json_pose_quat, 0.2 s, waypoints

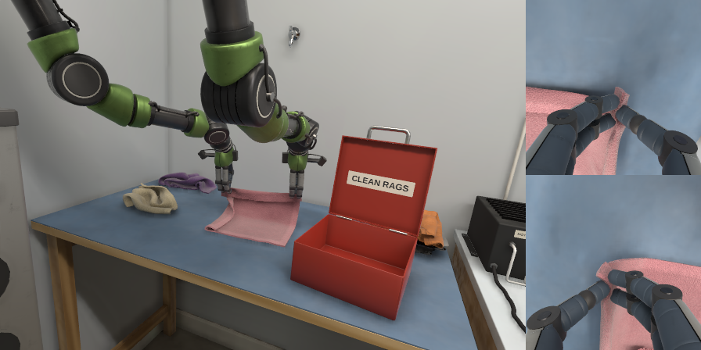R 656 -208 98, 14 1 -99, -93 -35 -13, 0, tips 0 -12 144, 12 3 146, -12 3 146. L 615 14 84, 17 0 -99, 97 18 17, 0, tips 0 11 145, 12 -2 147, -12 -4 147. Base. Camera -257 -481 397, 89 38 -25, 41 -91 7
{"right": {"position": [0.656, -0.208, 0.098], "rotation": [0.042, -0.818, 0.570, -0.055], "gripper": 0.000, "thumb": [0.000, -0.012, 0.144], "index": [0.012, 0.003, 0.146], "middle": [-0.012, 0.003, 0.146]}, "left": {"position": [0.615, 0.014, 0.084], "rotation": [0.066, 0.640, 0.764, 0.055], "gripper": 0.000, "thumb": [0.000, 0.011, 0.145], "index": [0.012, -0.002, 0.147], "middle": [-0.012, -0.004, 0.147]}, "base": [0.000, 0.000, 0.000]}

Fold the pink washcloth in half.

{"right": {"position": [0.672, -0.204, 0.085], "rotation": [0.042, -0.818, 0.571, -0.055], "thumb": [0.000, 0.010, 0.133], "index": [0.012, -0.016, 0.136], "middle": [-0.012, -0.015, 0.136]}, "left": {"position": [0.632, 0.019, 0.073], "thumb": [0.000, -0.014, 0.131], "index": [0.012, 0.018, 0.136], "middle": [-0.012, 0.016, 0.136]}}
